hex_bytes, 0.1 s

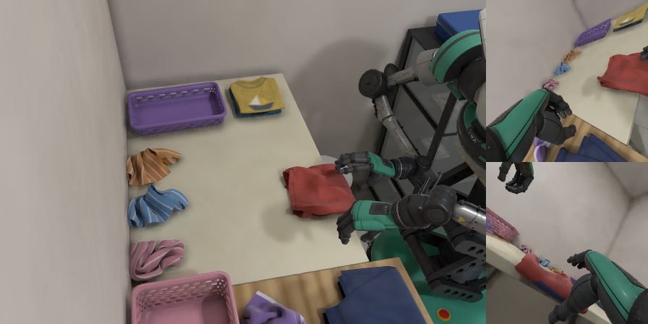R 306 984 941, -86 50 -12, -49 -87 -7, 96, tips 15 -12 123, 21 105 124, 4 106 125, -13 107 122, -28 104 102. L 258 848 646, -13 99 6, 90 14 -40, 20, tips 15 -30 125, 21 -64 125, 4 -65 125, -13 -65 122, -28 -67 109. Base. Camera 1772, 0 69 72, 100 0 0

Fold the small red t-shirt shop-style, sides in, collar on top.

807808887800800800000800800800800800800800800800800800800800800800800800800800800800CAF800800800800800800800800800800800800800800800800800800
